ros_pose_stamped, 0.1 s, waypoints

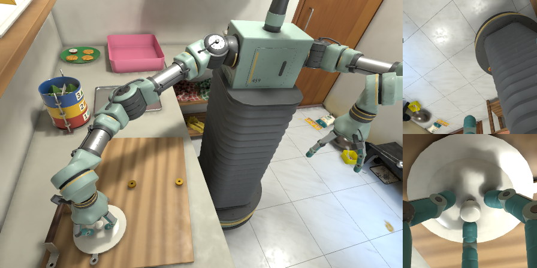R 489 -626 41, 0 1 -100, -67 75 1, 36, tips 0 -26 147, 22 13 147, -23 13 147. L 438 114 237, 0 0 -100, 0 -100 0, 142, tips 0 82 147, 71 -41 147, -71 -41 147. Base. Camera 823 -444 732, -70 20 -69, 18 98 10
right_pose: {position: {x: 0.4893, y: -0.6257, z: 0.0411}, orientation: {x: -0.356, y: 0.935, z: 0.003, w: 0.000}}
right_gripper: {position: 0.0361}
right_thumb: {thumb_x: 0.0000, thumb_y: -0.0259, thumb_z: 0.1468}
right_index: {index_x: 0.0225, index_y: 0.0131, index_z: 0.1468}
right_middle: {middle_x: -0.0226, middle_y: 0.0131, middle_z: 0.1468}
left_pose: {position: {x: 0.4382, y: 0.1138, z: 0.2374}, orientation: {x: -1.000, y: 0.000, z: 0.001, w: 0.001}}
left_gripper: {position: 0.1421}
left_thumb: {thumb_x: 0.0000, thumb_y: 0.0820, thumb_z: 0.1466}
left_index: {index_x: 0.0711, index_y: -0.0410, index_z: 0.1465}
left_middle: {middle_x: -0.0711, middle_y: -0.0410, middle_z: 0.1465}
base: {forward: 0.0000, left: 0.0000, turn_left: 0.000}

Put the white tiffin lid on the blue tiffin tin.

right_pose: {position: {x: 0.4895, y: -0.6258, z: 0.0411}, orientation: {x: -0.352, y: 0.936, z: -0.002, w: -0.001}}
right_gripper: {position: 0.0359}
right_thumb: {thumb_x: 0.0000, thumb_y: -0.0258, thumb_z: 0.1468}
right_index: {index_x: 0.0225, index_y: 0.0126, index_z: 0.1470}
right_middle: {middle_x: -0.0226, middle_y: 0.0126, middle_z: 0.1470}
left_pose: {position: {x: 0.4388, y: 0.1137, z: 0.2372}, orientation: {x: -1.000, y: 0.000, z: 0.000, w: 0.000}}
base: {forward: -0.0004, left: 0.0000, turn_left: 0.000}
